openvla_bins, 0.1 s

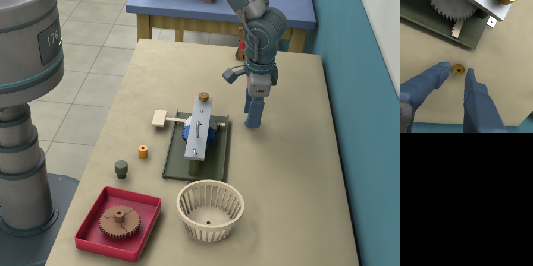R 128 -56 1304, -5 66 75, -1 -75 67, 35. Camera 771, 5 -80 -60

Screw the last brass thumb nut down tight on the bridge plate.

128 131 131 128 128 128 99
